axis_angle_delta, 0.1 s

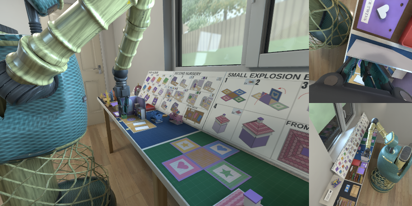R 390 69 56, 0 0 -100, 96 29 0, 12. Camera 414 -787 304, 18 95 -24, 98 -20 -5

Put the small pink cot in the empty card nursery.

position: 0.0 -0.1 0.5; rotation: -0.98 -0.19 -0.01 0.1
